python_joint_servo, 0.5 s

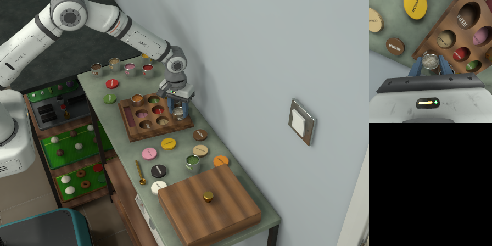R joints 6 49 85 -1 45 -48, 676 -63 51, 1 -1 -100, -68 73 -1, 43. Torso joints 544. Base. Camera 319 -1281 1186, 22 70 -68, 94 -33 -4
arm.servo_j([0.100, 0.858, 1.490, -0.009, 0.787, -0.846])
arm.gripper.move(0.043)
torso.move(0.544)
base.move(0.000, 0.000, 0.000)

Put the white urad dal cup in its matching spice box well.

arm.servo_j([0.101, 0.860, 1.490, -0.008, 0.786, -0.847])
arm.gripper.move(0.058)
